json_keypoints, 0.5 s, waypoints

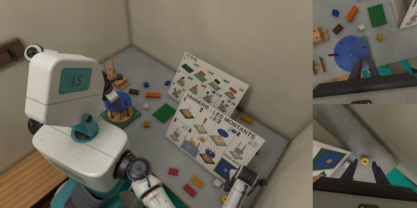R 198 -590 827, 0 0 -100, -95 -32 0, 56. L 356 75 931, 20 -9 -97, -41 -91 0, 24. Base. Camera -184 -427 1812, 57 28 -77, 45 -89 0
{"right": {"points": [198.1, -590.1, 947.1, 234.5, -577.8, 827.2, 162.1, -601.9, 827.0]}, "left": {"points": [331.2, 86.8, 1048.4, 346.7, 55.6, 931.5, 364.5, 95.4, 931.4]}, "base": [0.0, 0.0, 0.000]}

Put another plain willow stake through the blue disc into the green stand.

{"left": {"points": [336.3, 91.6, 1106.3, 352.1, 60.4, 989.5, 369.6, 100.3, 989.3]}}
